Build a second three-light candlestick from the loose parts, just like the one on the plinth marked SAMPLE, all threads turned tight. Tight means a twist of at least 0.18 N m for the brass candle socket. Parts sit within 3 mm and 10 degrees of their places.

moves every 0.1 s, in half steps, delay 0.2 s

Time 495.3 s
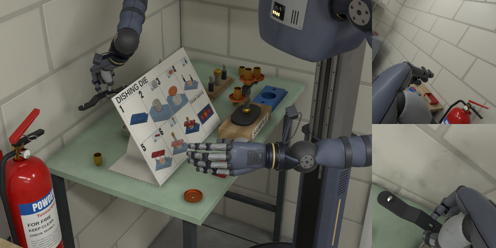C531 R430697630500600500422500562010t516530624i515564626m507545563r490543556l478542551e468610682 L508673515419518555558532575096t515512623i521394624m504394625r487393622l472396602e639665512

B500500493
B500500479
B500500464
R500500504 L498498504 B500500451
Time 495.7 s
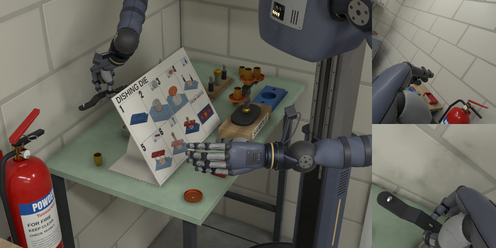C531 R430697631500600500423500563010t516529624i515564626m507545563r490543556l478542551e468610683 L507673516420518556559532574096t515512623i521394624m504394625r487393622l472396602e639665512

R500500506 L498498506 B500500441
B500500433
L499500502 B500500428
R502496500 B500500426
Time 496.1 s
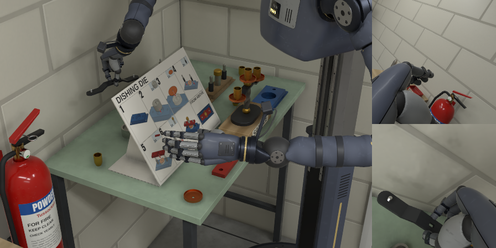C531 R435697656500600500433500574010t516529624i515564626m507545563r490543556l478542551e479610698 L493672530429518568570532564096t515512623i521394624m504394625r487393622l472396602e625665506

B500500428
B500500432
B500500440
R502498498 L502500498 B500500450
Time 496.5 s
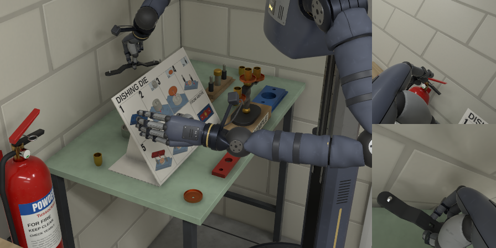C531 R449697688500600500451500587010t516529624i515564626m507545563r490543556l478542551e502610720 L478673552446518582582532547096t515512623i521394624m504394625r487393622l472396602e601666500

R500498496 B500500463
B500500477
L502500496
R499498494 L501500494
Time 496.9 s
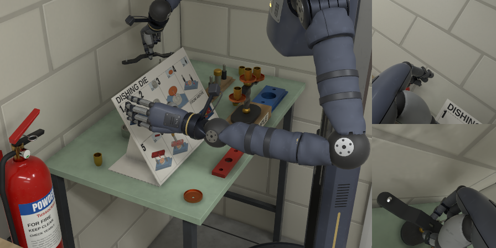C531 R461697706500600500463500593010t515529624i515564626m507545563r490543556l478542551e520610732 L471672568457519589588532536096t515512623i521394624m504394625r487393622l472396602e584666499

hold
R500498498
hold
hold
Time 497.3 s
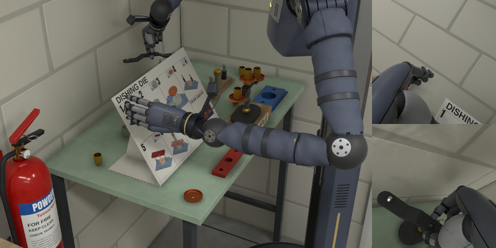C531 R462697706500600500464500593010t515529624i515564626m507545563r490543556l478542551e521610733 L471673568458518589588532535096t515512623i521394624m504394625r487393622l472396602e583665499

hold
Re511516505
Re519538506
Re523540508
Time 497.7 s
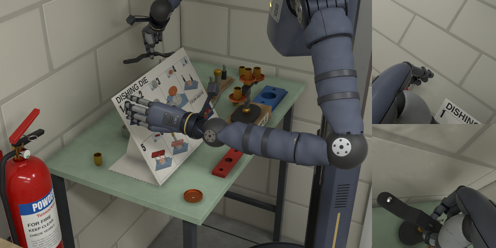C531 R462697707500600500464500593010t515529624i515564626m507545563r490543556l478542551e521610733 L471673568458519589588532535096t515512623i521394624m504394625r487393622l472396602e583665499

Re521540504
Re521536504
Re520538502
Re520540500
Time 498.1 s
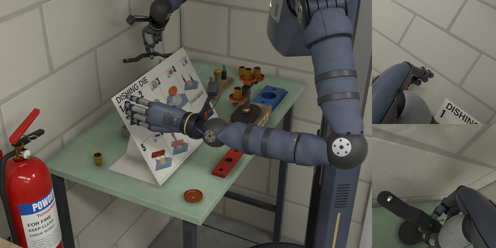C531 R462697706500600500464500593010t515529624i515564626m507545563r490543556l478542551e525618734 L471672568458518589588532535096t515512623i521394624m504394625r487393622l472396602e583665499

Re520540498
Re520542496
Re519542494
Re521544492
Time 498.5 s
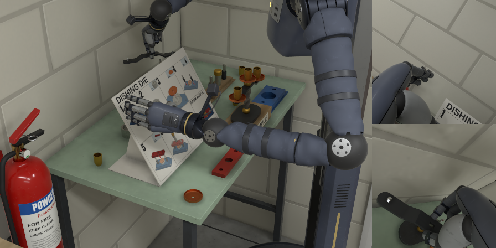C531 R462697706500600500464500593010t515529624i515564626m507545563r490543556l478542551e530626734 L471672568458518589588532535096t515512623i521394624m504394625r487393622l472396602e583665499

R500498498e521546488
Re521548486
Re522550484
Re522552480
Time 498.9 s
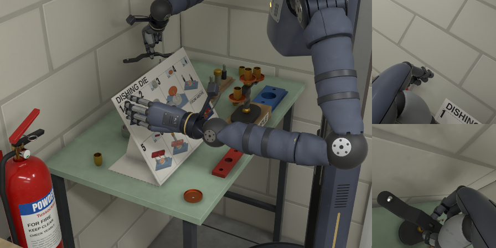C531 R462697706500600500464500593010t515529624i515564626m507545563r490543556l478542551e534636732 L471672568458519589588532535096t515512623i521394624m504394625r487393622l472396602e583665499

Re521554474
Rt500517495e521556470
Re520556464
Re520558458
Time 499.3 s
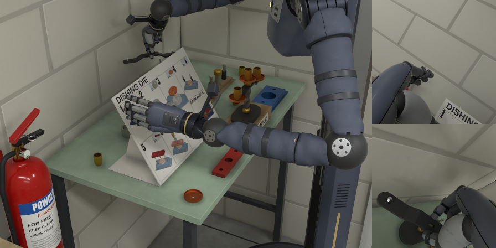C531 R462697706500600500464500593010t515529624i515564626m507545563r490543556l478542551e539647728 L471672568458518589588532535096t515512623i521394624m504394625r487393622l472396602e583665499

Re519558452
Re517558446
Re514554442
Re512552437
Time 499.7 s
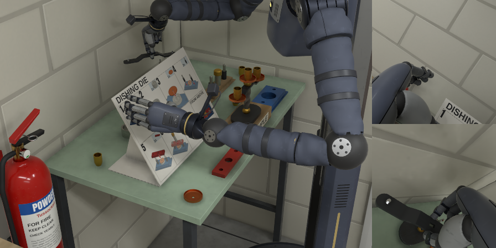C531 R462697706500600500464500593010t514529624i515564626m507545563r490543556l478542551e543660719 L471673568458519589588532535096t515512623i521394624m504394625r487393622l472396602e583665499

Re509538449
hold
R500498500
hold
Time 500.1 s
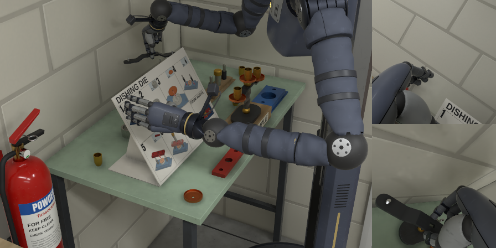C531 R462697706500600500464500593010t514529624i515564626m507545563r490543556l478542551e546670706 L471673568458518589588532535096t515512623i521394624m504394625r487393622l472396602e583665499

hold
R505500508500490500500
R508504517500478500500t503517495i503483494
R513506525500470500500
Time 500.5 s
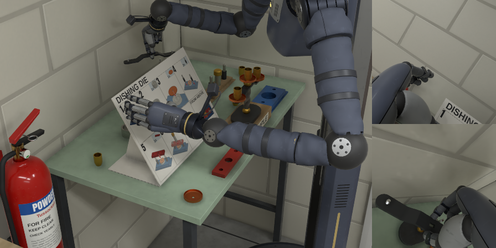C531 R462697707500600500463500593010t514529624i515564626m507545563r490543556l478542551e546670706 L471673568458518589588532535096t515512623i521394624m504394625r487393622l472396602e583665499

R513506529500466500500
R513506531500464500500
R513508529500462502500t502519494i503481494
R513508527500462502500
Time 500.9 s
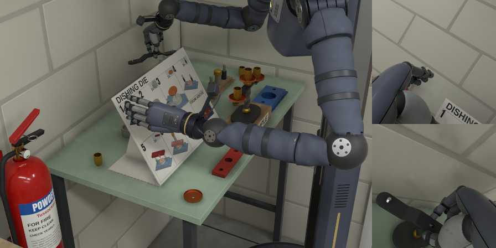C531 R464699712501600500443500582010t515529624i515564625m507545563r490543556l478542551e553667713 L471673568458518589588532535096t515512623i521394624m504394625r487393622l472396602e583665499

R513506527500464500500
R513506529500464500500
R513508531500466500500t502517495i503483494
R513508529498470500500
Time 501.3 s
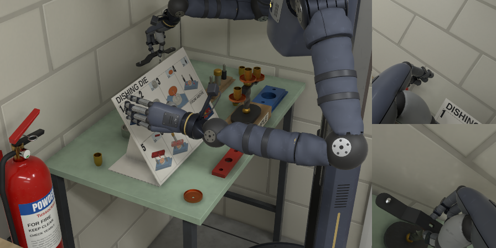C531 R467701718500600500422500563010t515529624i516564626m507545563r490543556l478542551e563661722 L471673568458518589588532535096t515512623i521394624m504394625r487393622l472396602e583665499

R511504525498478502500t502516495i502484494
R507502513500488502500i501485495
Ri501484495
Rt502519494i502482494
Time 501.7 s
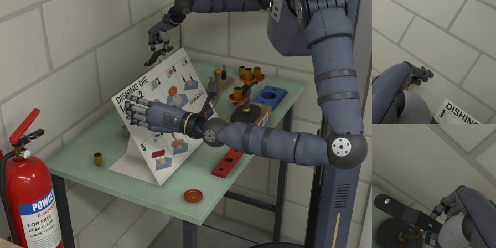C531 R469703724500600500411500547010t515529624i516564625m507545563r490543556l478542551e570654729 L471672568458518589588532535096t515512623i521394624m504394625r487393622l472396602e583665499

Ri503481493
R500498500
R500502500
R500508500
